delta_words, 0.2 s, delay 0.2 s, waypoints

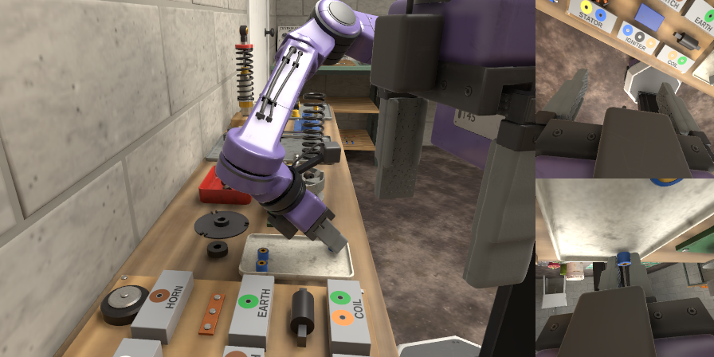R 102 324 523, 61 75 27, -43 1 90, 17. L 104 112 210, 0 100 0, -18 0 98, 94. Base. Camera 352, 0 38 92, 100 1 0

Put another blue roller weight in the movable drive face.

R left 5 up 21 tipnear 24 ccw 20 tipright 3 close 7 L up 1 tipaway 0 B500500500
